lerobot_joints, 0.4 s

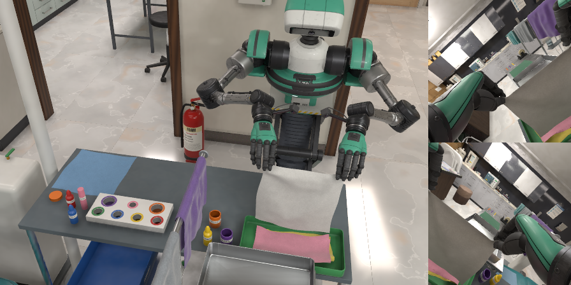R joints 77 30 -55 89 32 -63 40, 694 -92 288, 45 8 -89, 88 15 46, 0, tips 13 37 126, 20 51 126, 4 49 126, -13 47 122, -28 48 109. L joints 73 33 -48 90 32 -63 35, 692 124 286, 45 -7 -89, -87 16 -46, 0, tips 15 -43 124, 21 -51 126, 4 -48 126, -12 -47 121, -28 -49 109. Torso joints 258. Base. Camera 1721 -61 1115, -79 -15 -59, -20 98 1
{"right_j1.pos": 77.5, "right_j2.pos": 30.5, "right_j3.pos": -54.6, "right_j4.pos": 88.5, "right_j5.pos": 31.9, "right_j6.pos": -62.6, "right_j7.pos": 40.5, "right_grip.pos": 0, "right_thumb_x.pos": 13.4, "right_thumb_y.pos": 37.4, "right_thumb_z.pos": 125.5, "right_index_x.pos": 20.0, "right_index_y.pos": 50.9, "right_index_z.pos": 125.7, "right_middle_x.pos": 4.2, "right_middle_y.pos": 48.7, "right_middle_z.pos": 126.4, "right_ring_x.pos": -12.7, "right_ring_y.pos": 47.2, "right_ring_z.pos": 121.8, "right_little_x.pos": -27.7, "right_little_y.pos": 48.5, "right_little_z.pos": 109.4, "left_j1.pos": 72.7, "left_j2.pos": 32.6, "left_j3.pos": -48.1, "left_j4.pos": 90.4, "left_j5.pos": 32.1, "left_j6.pos": -62.8, "left_j7.pos": 35.0, "left_grip.pos": 0, "left_thumb_x.pos": 14.9, "left_thumb_y.pos": -42.5, "left_thumb_z.pos": 124.5, "left_index_x.pos": 20.8, "left_index_y.pos": -51.2, "left_index_z.pos": 125.9, "left_middle_x.pos": 3.7, "left_middle_y.pos": -47.7, "left_middle_z.pos": 125.9, "left_ring_x.pos": -12.3, "left_ring_y.pos": -47.3, "left_ring_z.pos": 121.4, "left_little_x.pos": -27.9, "left_little_y.pos": -48.8, "left_little_z.pos": 109.5, "t1.pos": 258.4, "forward.pos": 0.0, "left.pos": 0.0, "turn_left.pos": 0.0}

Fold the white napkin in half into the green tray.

{"right_j1.pos": 76.7, "right_j2.pos": 30.3, "right_j3.pos": -54.9, "right_j4.pos": 88.2, "right_j5.pos": 31.0, "right_j6.pos": -61.7, "right_j7.pos": 40.8, "right_grip.pos": 0, "right_thumb_x.pos": 17.0, "right_thumb_y.pos": 59.2, "right_thumb_z.pos": 117.0, "right_index_x.pos": 19.5, "right_index_y.pos": 37.6, "right_index_z.pos": 120.8, "right_middle_x.pos": 4.7, "right_middle_y.pos": 42.2, "right_middle_z.pos": 123.0, "right_ring_x.pos": -12.7, "right_ring_y.pos": 46.9, "right_ring_z.pos": 121.1, "right_little_x.pos": -27.6, "right_little_y.pos": 48.5, "right_little_z.pos": 109.4, "left_j1.pos": 71.9, "left_j2.pos": 32.6, "left_j3.pos": -48.2, "left_j4.pos": 90.2, "left_j5.pos": 31.4, "left_j6.pos": -61.9, "left_j7.pos": 35.1, "left_grip.pos": 0, "left_thumb_x.pos": 17.0, "left_thumb_y.pos": -61.0, "left_thumb_z.pos": 117.3, "left_index_x.pos": 19.7, "left_index_y.pos": -38.8, "left_index_z.pos": 120.9, "left_middle_x.pos": 4.5, "left_middle_y.pos": -41.7, "left_middle_z.pos": 122.9, "left_ring_x.pos": -12.3, "left_ring_y.pos": -48.0, "left_ring_z.pos": 121.9, "left_little_x.pos": -27.9, "left_little_y.pos": -48.7, "left_little_z.pos": 109.5, "t1.pos": 258.4, "forward.pos": 0.1, "left.pos": 0.2, "turn_left.pos": 0.0}
